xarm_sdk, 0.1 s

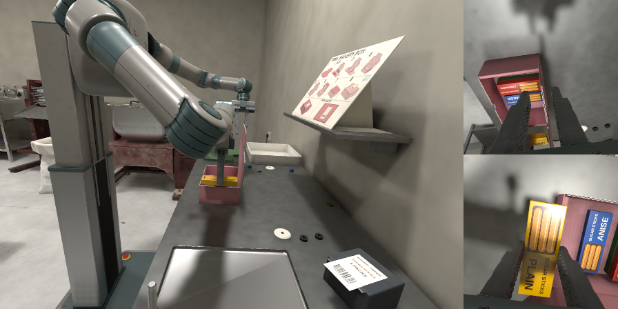R 439 -101 129, 0 0 -100, 5 100 0, 47. L 544 238 248, -4 -42 -91, 100 -6 -2, 30. Base. Camera 418 -889 461, 7 96 -28, 100 -6 6
right.set_servo_cartesian([439.0, -101.0, 128.8, 179.9, -0.3, 177.0])
right.set_gripper_position(311)
left.set_servo_cartesian([543.7, 238.4, 247.8, -178.8, 24.9, 87.0])
left.set_gripper_position(201)
base.move(0.0, 0.0, 0.0)

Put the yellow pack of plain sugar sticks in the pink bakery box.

right.set_servo_cartesian([443.8, -35.4, 123.9, 179.6, -0.2, 177.0])
right.set_gripper_position(282)
left.set_servo_cartesian([543.7, 238.5, 247.8, -178.8, 24.9, 87.0])
